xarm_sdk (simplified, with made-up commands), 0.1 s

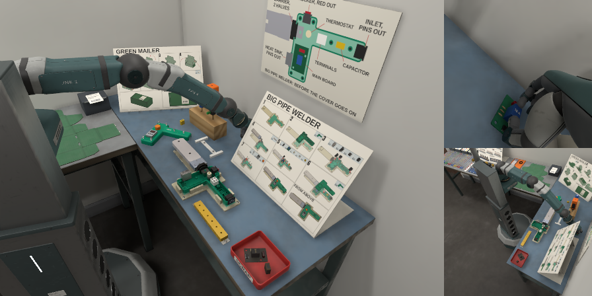R 190 -764 811, -5 -9 -99, 24 -97 8, 8, tips 18 30 106, 18 63 108, 6 44 67. Base. Camera -712 -375 1520, 76 -22 -61, -26 -96 1
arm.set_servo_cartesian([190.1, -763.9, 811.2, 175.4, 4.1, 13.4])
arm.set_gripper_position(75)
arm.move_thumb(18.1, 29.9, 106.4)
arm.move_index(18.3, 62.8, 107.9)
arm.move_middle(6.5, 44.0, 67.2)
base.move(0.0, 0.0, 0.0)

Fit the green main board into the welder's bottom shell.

arm.set_servo_cartesian([190.1, -764.0, 816.0, 175.4, 4.1, 13.4])
arm.set_gripper_position(0)
arm.move_thumb(18.4, 33.7, 103.9)
arm.move_index(19.3, 56.2, 105.2)
arm.move_middle(6.5, 44.0, 65.1)
base.move(-0.1, 0.0, 0.0)
